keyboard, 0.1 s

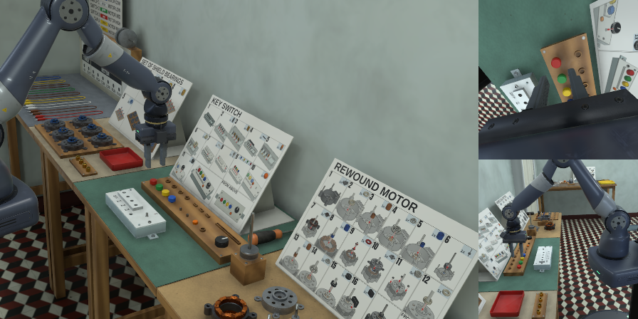R -204 647 1485, 0 100 0, 85 0 52, 36. Base. Camera 747, 3 38 92, 100 -8 0

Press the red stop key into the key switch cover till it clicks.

> a1 f11 w1
